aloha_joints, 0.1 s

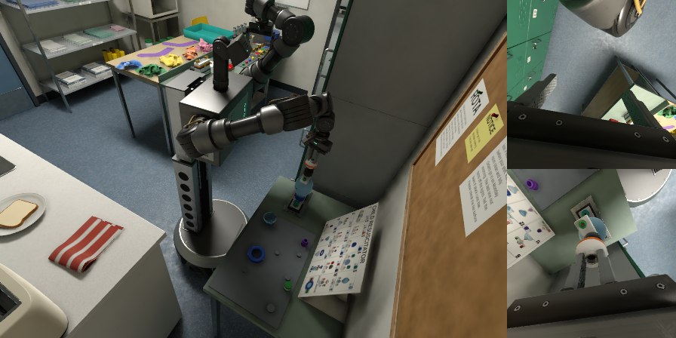R joints 120 -7 -111 86 -68 31 119, 496 37 1055, 0 0 -100, -91 42 0, 20. L joints 140 -11 16 126 83 81 -161, 75 381 1361, -6 14 -99, -99 -12 4, 110. Torso joints 728. Base. Camera 484 -893 1807, -19 69 -69, 93 35 9
[2.444, -0.186, 0.275, 2.205, 1.449, 1.413, -2.814, 1.00, 2.092, -0.123, -1.930, 1.501, -1.182, 0.542, 2.069, 0.18, 0.728, 0.000, 0.000, 0.000]

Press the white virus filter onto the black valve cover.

[2.441, -0.186, 0.272, 2.207, 1.448, 1.414, -2.817, 1.00, 2.087, -0.133, -1.936, 1.494, -1.169, 0.538, 2.077, 0.00, 0.729, 0.000, 0.000, 0.000]
